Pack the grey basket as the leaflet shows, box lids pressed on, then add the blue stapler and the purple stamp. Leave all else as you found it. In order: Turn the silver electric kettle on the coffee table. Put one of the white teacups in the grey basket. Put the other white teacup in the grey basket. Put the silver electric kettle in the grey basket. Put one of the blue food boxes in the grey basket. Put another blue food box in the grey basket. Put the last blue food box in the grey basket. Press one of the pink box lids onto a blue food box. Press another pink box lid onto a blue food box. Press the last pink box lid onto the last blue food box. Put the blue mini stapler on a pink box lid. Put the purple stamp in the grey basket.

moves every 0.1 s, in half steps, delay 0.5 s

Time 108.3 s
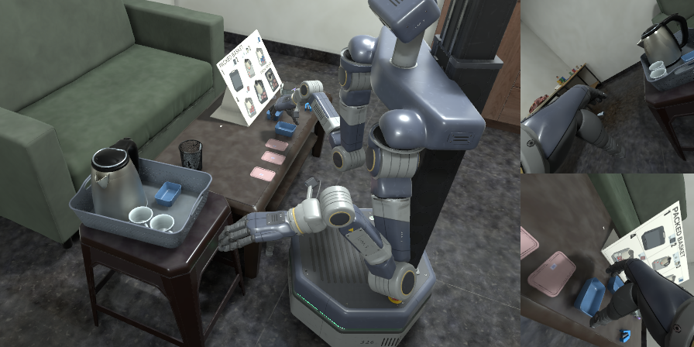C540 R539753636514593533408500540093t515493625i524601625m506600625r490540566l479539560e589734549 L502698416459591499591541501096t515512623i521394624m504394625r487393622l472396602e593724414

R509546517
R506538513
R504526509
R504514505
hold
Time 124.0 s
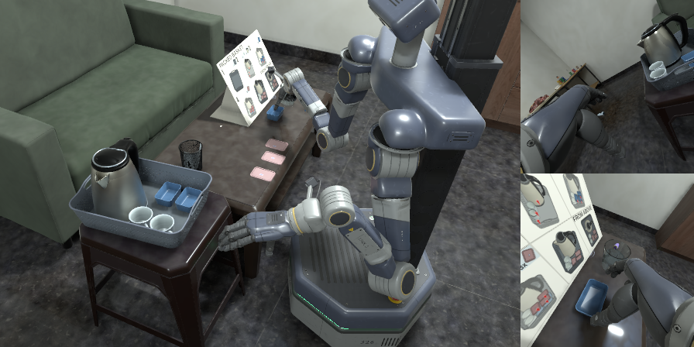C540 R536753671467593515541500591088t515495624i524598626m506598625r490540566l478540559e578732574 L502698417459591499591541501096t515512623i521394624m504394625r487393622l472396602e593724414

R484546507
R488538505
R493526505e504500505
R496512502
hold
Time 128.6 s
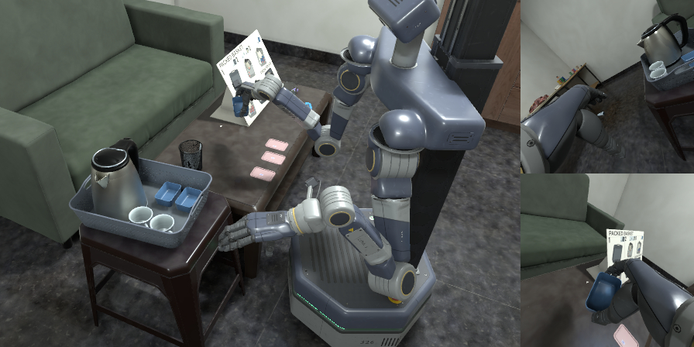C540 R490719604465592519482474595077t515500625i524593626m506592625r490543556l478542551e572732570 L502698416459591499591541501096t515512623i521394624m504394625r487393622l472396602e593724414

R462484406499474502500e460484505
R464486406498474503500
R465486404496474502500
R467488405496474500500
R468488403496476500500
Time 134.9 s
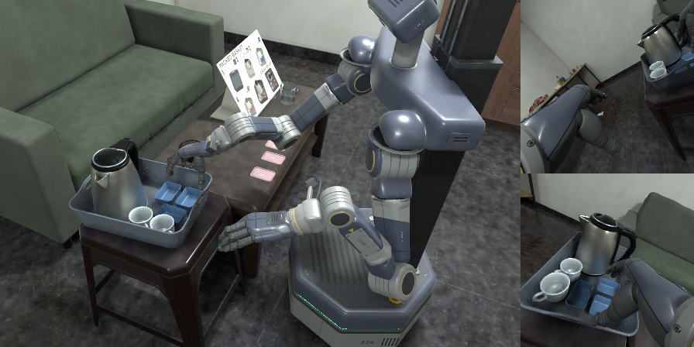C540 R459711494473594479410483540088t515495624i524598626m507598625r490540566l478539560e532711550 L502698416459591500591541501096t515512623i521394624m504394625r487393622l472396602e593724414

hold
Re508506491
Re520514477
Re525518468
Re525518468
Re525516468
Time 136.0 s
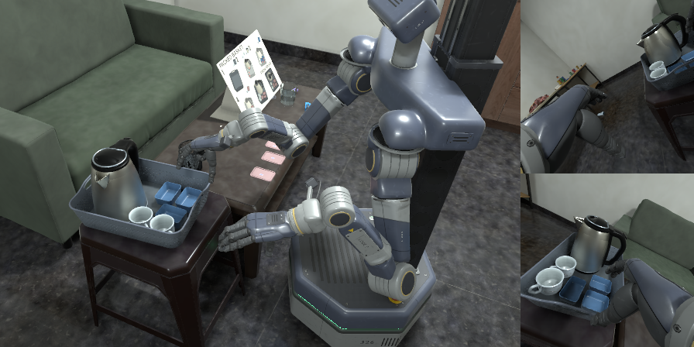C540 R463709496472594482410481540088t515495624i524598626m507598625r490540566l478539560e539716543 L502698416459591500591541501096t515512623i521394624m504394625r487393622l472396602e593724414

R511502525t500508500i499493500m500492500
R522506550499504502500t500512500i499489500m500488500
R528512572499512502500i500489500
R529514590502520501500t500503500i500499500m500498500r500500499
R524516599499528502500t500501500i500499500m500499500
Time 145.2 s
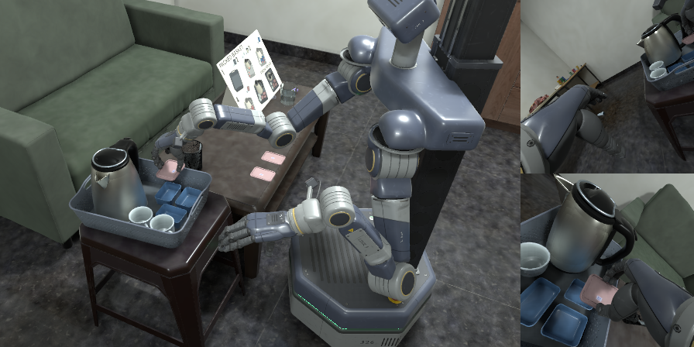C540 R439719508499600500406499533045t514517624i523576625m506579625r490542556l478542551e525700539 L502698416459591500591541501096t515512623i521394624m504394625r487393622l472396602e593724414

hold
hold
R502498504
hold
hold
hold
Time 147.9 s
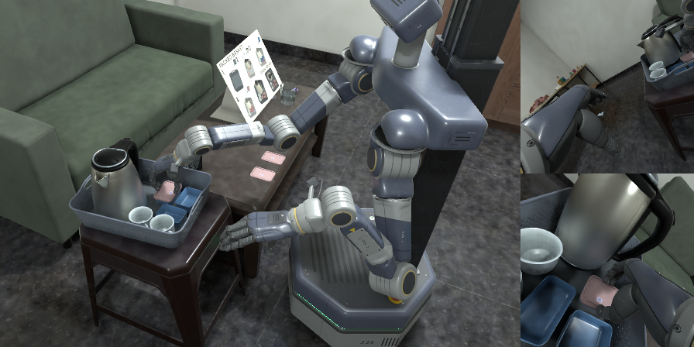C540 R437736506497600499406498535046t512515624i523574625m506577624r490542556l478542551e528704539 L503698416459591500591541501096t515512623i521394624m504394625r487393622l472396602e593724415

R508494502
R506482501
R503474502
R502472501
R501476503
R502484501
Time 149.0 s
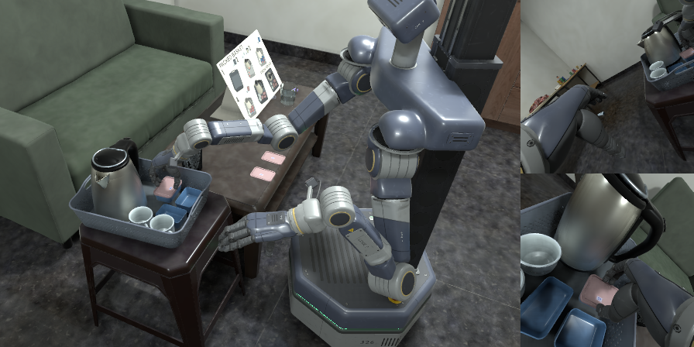C540 R438730506500600500406500535046t513517624i523576625m506578625r490542556l478542551e527702538 L502698416459591500591541501096t515512623i521394624m504394625r487393622l472396602e593724414

R502526501
R502522501
R502514501
hold
hold
Rr500501500
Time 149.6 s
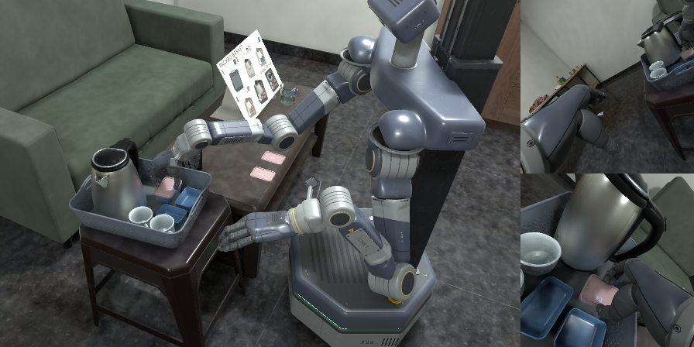C540 R438733507500600500406500535046t513517624i523576625m506578625r490542556l478542551e528703539 L502698416459591500591541501096t515512623i521394624m504394625r487393622l472396602e593724414

Rt503513498i500497499m500494498r500500502l501499502
Rt502502500i500503500m500501499r500499506l500499503
Rt502494501i500508500m500505500r501496506l501497507
Rt501492500i500509500m500506500r500498507l500499504
Rt500490500i501509500
Rt500492500i500503500m500502500r500501504l500500502
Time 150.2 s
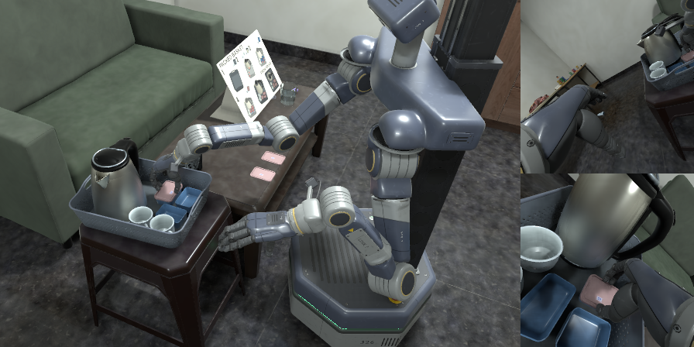C540 R438735506500600500406500535046t513517624i523576625m506578625r490543556l478542551e528704539 L502698416459591500591541501096t515512623i521394624m504394625r487393622l472396602e593724414

Rt500498500r500500502
Rt500501500i500499500r500500501
Ri500499500l501500501
hold
hold
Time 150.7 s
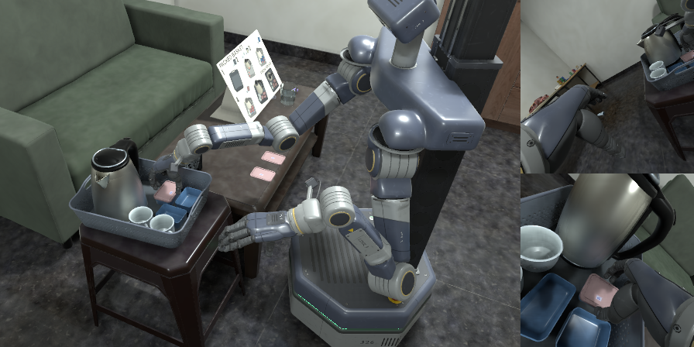C540 R438735506500600500406500535062t515508624i524586625m507584625r490540565l478540557e528704539 L502698416459591500591541501096t515512623i521394624m504394625r487393622l472396602e593724414

R502474501l500499501
R502448504e486482504
R507426516500500504500
R516418532499500506500
R525430556496502511500
R533450579495502516500
R534470593494500518500
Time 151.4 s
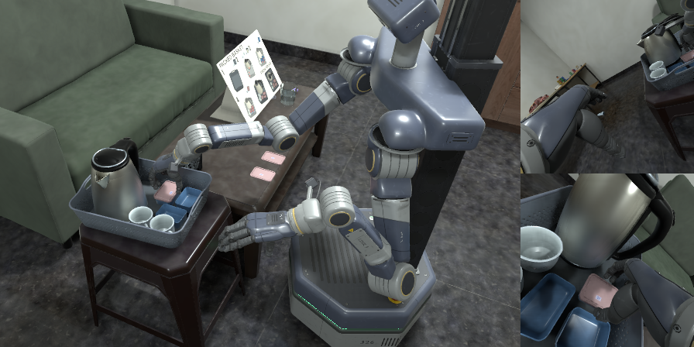C540 R438732506500600499406500535061t515509624i524585625m506584625r490540566l479539559e527702539 L502698416459591500591541501096t515512623i521394624m504394625r487393622l472396602e593724414

R530482600496500519500
R529492602498502520500
R527498601498502520500
R524502602498502515500
R524506602499502513500
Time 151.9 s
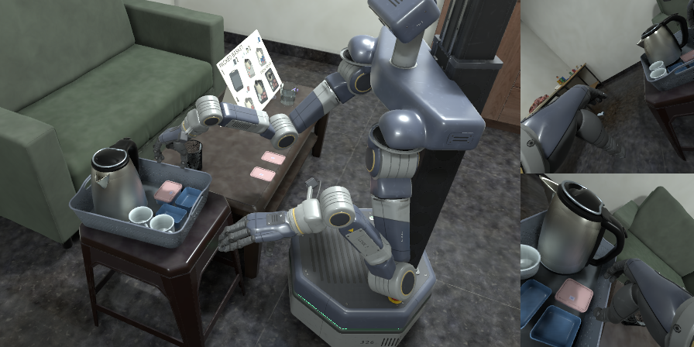C540 R444714521489599497407490536061t515509624i524585625m506584625r490540566l478539560e531711549 L502698416459591500591541501096t515512623i521394624m504394625r487393622l472396602e593724415

R529510598501502510500
R533512595504502505500
R540516590504502500500
R550520586504502498500
R562522577505502499500
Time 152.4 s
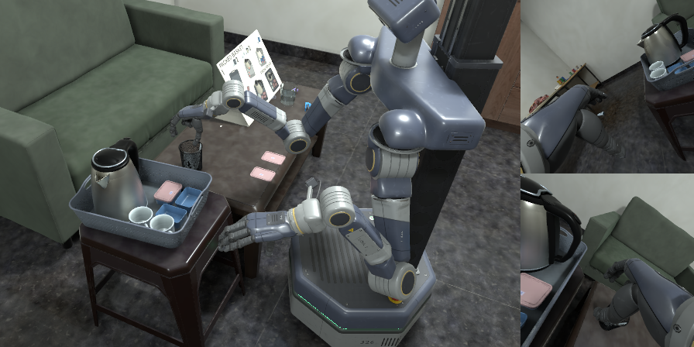C540 R450713549472596494410476537061t515509624i524585625m506584625r490540566l478539560e546723561 L502698416459591500591541501096t515512623i521394624m504394625r487393622l472396602e593724415

R570524566506502497500
R579528555506502494500
R586530543506502494500
R589532533504504493500
R591534527504502489500
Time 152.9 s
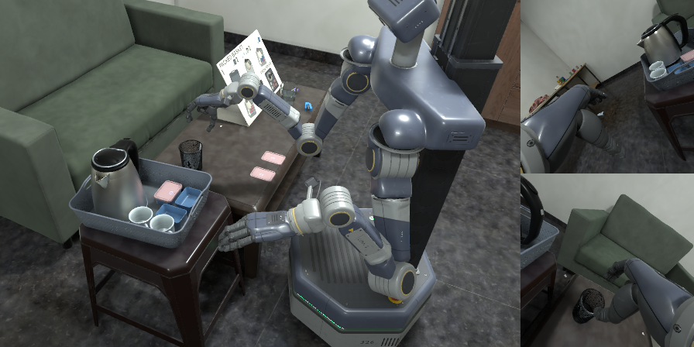C540 R462717574469595498412472538061t515509624i524585625m506584625r490540566l478539560e560729565 L502698416459591500591541501096t515512623i521394624m504394625r487393622l472396602e593724415

R592536521504502486500
R592538516500502484500
R590540515498502483500
R588544516498502483500
R585550517497500482500
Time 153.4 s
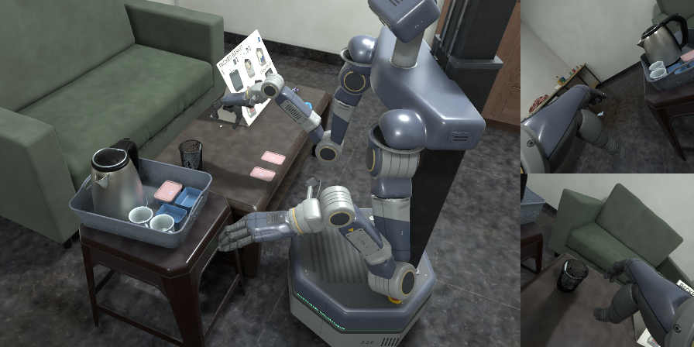C540 R485726587474597504411475539061t515509624i524585625m506584625r490540566l478539560e580734560 L502698416459591500591541501096t515512623i521394624m504394625r487393622l472396602e593724415

R581556516496500484500
R570566519495502485500
R556572519495502488500e533486459
R537566512497500494500
R519552507
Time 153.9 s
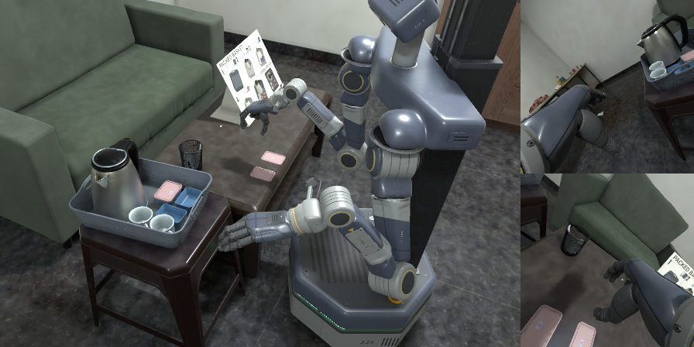C540 R511737592489599504409488540061t515509624i524585625m506584625r490540566l478539560e598733550 L502698416459591500591541501096t515512623i521394624m504394625r487393622l472396602e593724415

R507528504
hold
hold
hold
hold
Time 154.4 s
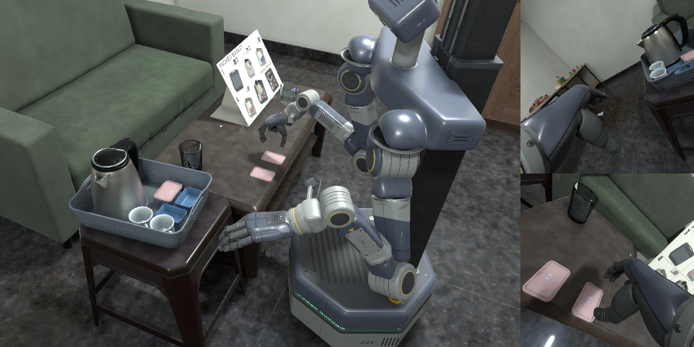C540 R526755596499600500409499541061t515509624i524584625m506584625r490540566l478539560e607729540 L502698416459591500591541501096t515512623i521394624m504394625r487393622l472396602e593724414

hold
R500500500
hold
R501500498
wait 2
R502506501t500496500i500504500m500504500
R502512501t500488500i500512500m500513500
R502514501t500486500i500514500m500514500
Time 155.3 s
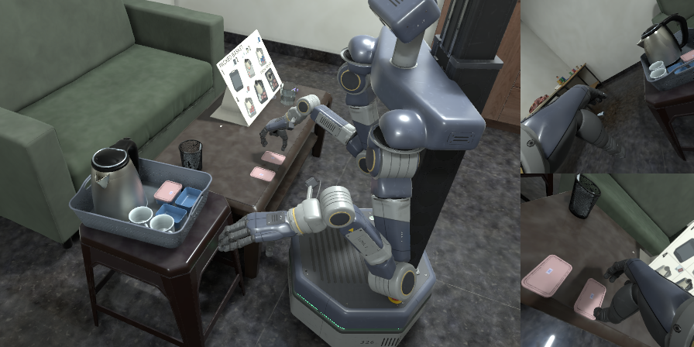C540 R526758596499600500409499541061t515509624i524584625m506584625r490540566l478539560e608729540 L502698416459591500591541501096t515512623i521394624m504394625r487393622l472396602e593724414

R500514500
R500514500
R500514500t500499500
R500514500
R502514501
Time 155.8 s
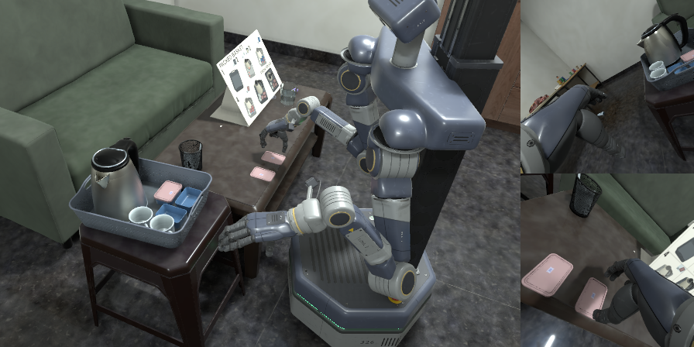C540 R526760596499600500409499541081t515499624i524595626m507595625r490540566l478539560e608729540 L502698416459591500591541501096t515512623i521394624m504394625r487393622l472396602e593724414

R502516501
R502520501
R500526500
R500528500
R500518500
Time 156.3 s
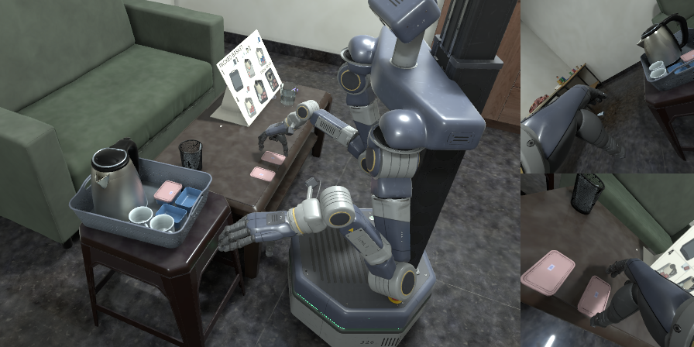C540 R526764596499600500409499541090t515495624i524599625m507599625r490540566l478539560e609728539 L502698416459591500591541501096t515512623i521394624m504394625r487393622l472396602e593724414

hold
hold
Rt500505500i500496500m500495500
Rt500512500i500488500m500487500
Rt500512500i500488500
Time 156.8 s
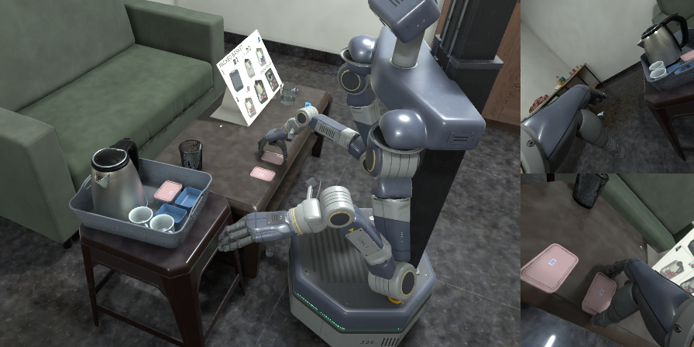C540 R526770596499600500409499541089t515495624i524599625m507598625r490540566l478539560e610728539 L502698416459591500591541501096t515512623i521394624m504394625r487393622l472396602e593724414

Rt500501500i500501500m500488501
Rt500508500i500498500m500497500l500500499
Rt501508501m500499500r500500498l501501498
Rt501511500i500495500m500499499r500500497l501500497
Rt501511500i500496500m500497500r500500497l501500497
Rt501511500r500500497l500500498
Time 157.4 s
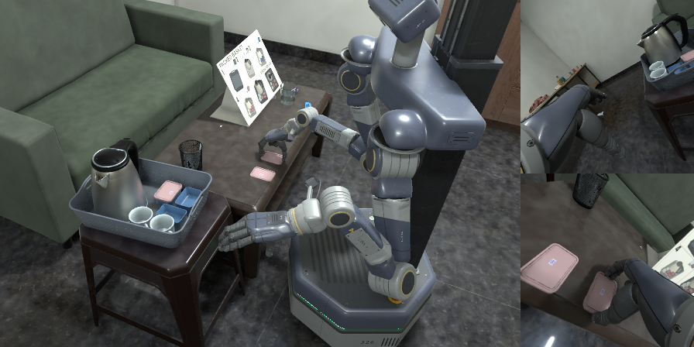C540 R526770596499600500409499541071t515503624i524589625m506589625r490540566l478539560e610728538 L502698416459591500591541501096t515512623i521394624m504394625r487393622l472396602e593724414

Rt501512500i500496500m500495500r500500497l500501498
Rt501513500l500501498
R502500501t501514500i499496501m500494500r500501498l500501498
R502486501t501516500m500493500r500501498l500501498
R499464502
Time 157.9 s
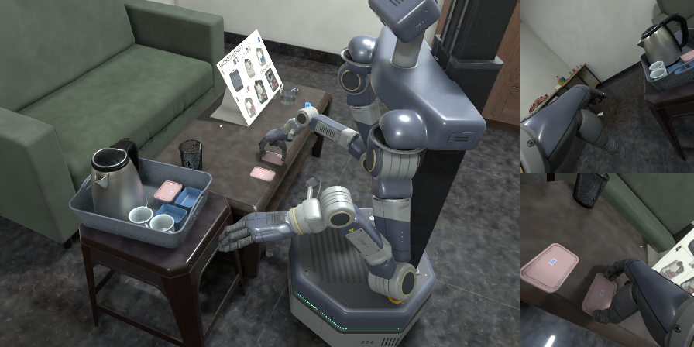C540 R526770596499600500409499541069t515505624i524588625m506589625r490540563l479539556e610728539 L502698416459591500591541501096t515512623i521394624m504394625r487393622l472396602e593724414

R493438500500496500500t501517499i500494500m500491499r500501498l500501498
R484420495502492504500
R468414491505484507500
R454416487506474510500t501517499i499493500m499490499r500501498l500500499
R442422485506470513500
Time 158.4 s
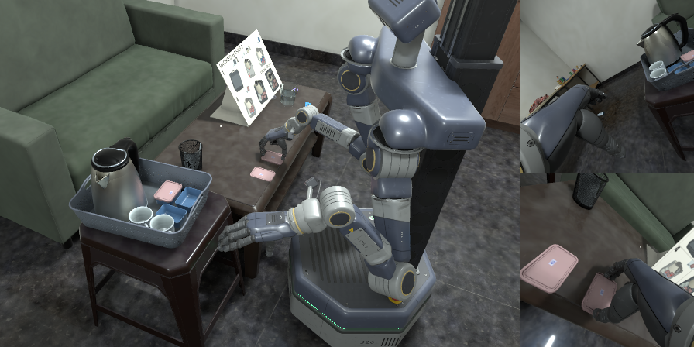C540 R526766596499600500409499541068t515507625i523588626m507591626r490541559l478541553e610728539 L502698416459591500591541501096t515512623i521394624m504394625r487393622l472396602e593724414

R434432483507468516500
R426440480507468516500i500493500r499501499
R421446480507470516500
R419448476507468516500
R417452471505468515500
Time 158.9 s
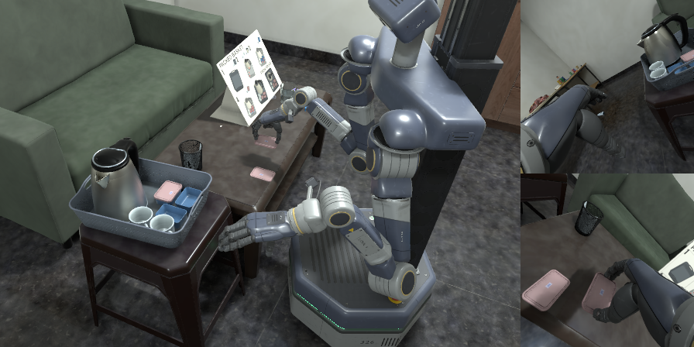C540 R516743593491600504403490523068t515507625i523588626m506591626r490542557l478541551e599732548 L502698416459591499591541501096t515512623i521394624m504394625r487393622l472396602e593724414

R418456466503468511500
R419458460502466508500
R422460451503466506500
R429464443502466504500
R439468433502464504500
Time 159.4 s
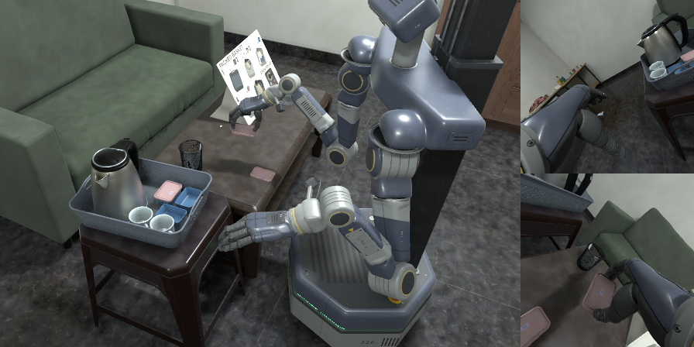C540 R493728587475597506403476491068t515507625i523588626m506591626r490543556l478541551e580734560 L502698416459591500591541501096t515512623i521394624m504394625r487393622l472396602e593724414

R450470423502464504500
R462474414502466504500
R471476407503466502500
R480480403505466499500
R485484401505468496500
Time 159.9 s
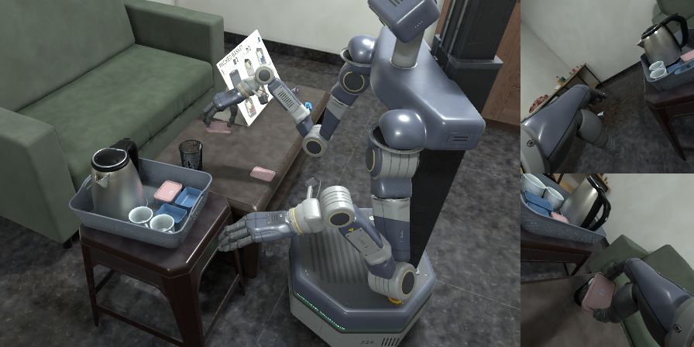C540 R471718571470596499413473459068t515507625i523588626m506591626r490543556l478541551e560729568 L502698416459591499591541501096t515512623i521394624m504394625r487393622l472396602e593724414

R489488399505468491500
R489490399508470486500
R490494402509470484500e442458488
R489498403509470484500
R487504407507470483500
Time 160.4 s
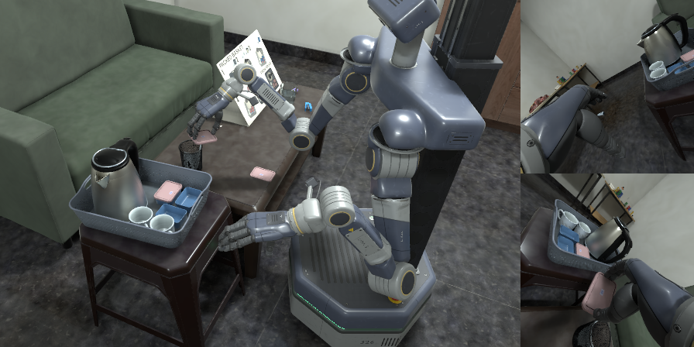C540 R463712545473596494431476432068t515507625i523588626m506591626r490543556l478541551e547723568 L502698416459591499591541501096t515512623i521394624m504394625r487393622l472396602e593724414

R483508409507472483500
R476520417506476485500
R474532425504480489500
R481538450501488494500
R489536475
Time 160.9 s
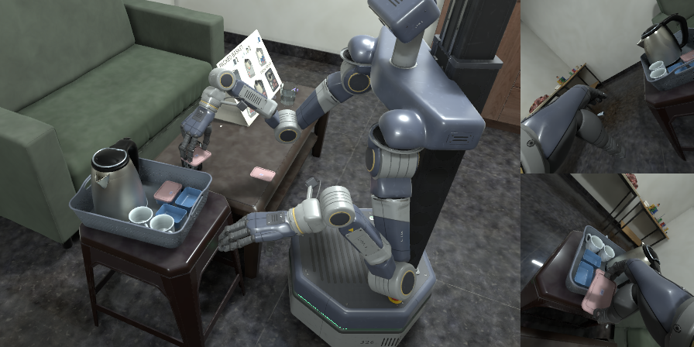C540 R461712517490599497452492413068t515507625i523588626m506591626r490543556l478541551e531711562 L502698416459591499591541501096t515512623i521394624m504394625r487393622l472396602e593724415

R495522493499500502500
hold
R501500503500500500500
hold
hold
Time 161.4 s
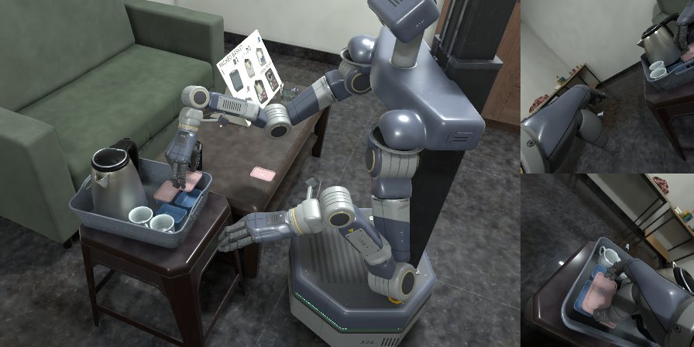C540 R455720500500600500465500406068t515507625i523588626m506591626r490543556l478541551e524702554 L502698416459591500591541501096t515512623i521394624m504394625r487393622l472396602e593724415

hold
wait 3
R503498502
hold
hold
hold
